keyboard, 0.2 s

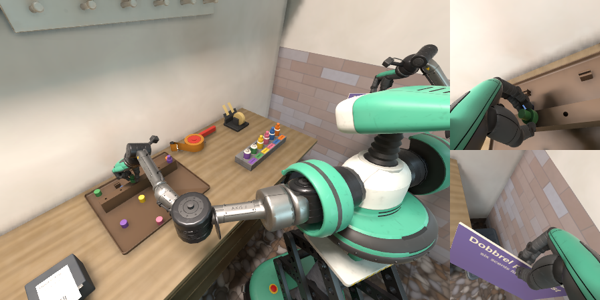R 681 375 856, 0 100 0, -1 0 100, 0, tips 16 39 124, 24 52 126, 7 52 126, -10 43 56, -22 42 51. L -377 630 579, 0 100 -1, 93 0 -38, 19, tips 15 -29 124, 24 -64 126, 6 -63 125, -10 -40 62, -21 -39 56. Base. Camera 717, 1 63 77, 100 -2 0

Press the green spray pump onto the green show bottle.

L> r29 x15 thumb 0 -1 -1 middle 0 2 -1 ring 0 0 -2
